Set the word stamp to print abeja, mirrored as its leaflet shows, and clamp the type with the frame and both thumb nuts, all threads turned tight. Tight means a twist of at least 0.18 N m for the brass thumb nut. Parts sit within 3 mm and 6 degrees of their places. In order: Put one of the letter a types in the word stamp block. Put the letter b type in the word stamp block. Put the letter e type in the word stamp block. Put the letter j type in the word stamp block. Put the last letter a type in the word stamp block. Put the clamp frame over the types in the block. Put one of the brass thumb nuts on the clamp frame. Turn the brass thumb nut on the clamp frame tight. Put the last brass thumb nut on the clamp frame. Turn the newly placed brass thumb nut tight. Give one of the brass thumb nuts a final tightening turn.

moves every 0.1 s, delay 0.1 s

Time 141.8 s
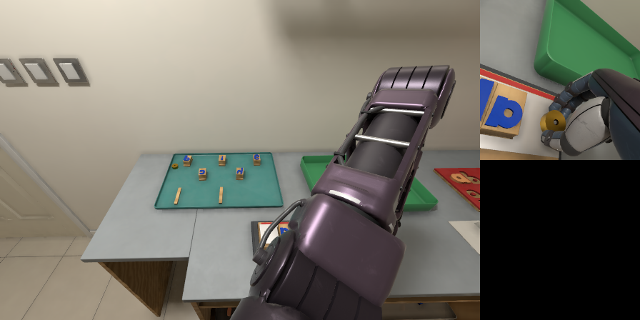C541 R577642333497600495544505590020t513523604i521556605m505556605r491536547l482535542e562532324 E441540

R500499499500503500500
hold
hold
R500499499500499500500t500509498i499495499m500496499
R500499499500497500500t499500500i500499500m500499500
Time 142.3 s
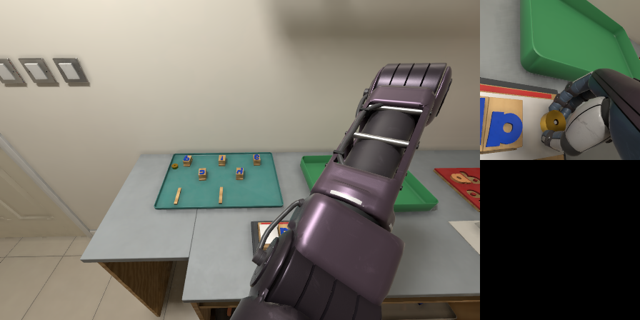C541 R577642333497600495555506583020t513523604i521556605m505556605r491536547l482535542e561532324 E441540

R500499499500491499500t500498500i500502500m500502500
R499499499501482499500t500496500i500504500m500504500
R499499500501465500500i500504500m500504500e507505496
R499500500501449500500t500497500
R499500499501440500500r500498502l500500502
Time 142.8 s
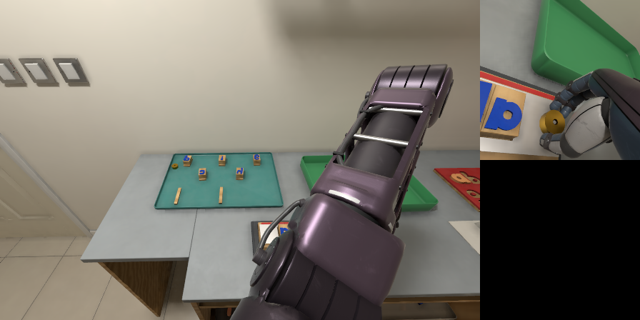C541 R577641333499600495531505595028t513519605i521560606m505560606r491536547l482535542e562533323 E441540

R499500499501439500500t500499500i499501500r500498505l500499502
R499499499500439500500r500499504l500498505
R499499499500438500500r500500503l500499503
R498500498499438500500
R498500498499439500500r500500502l501500501
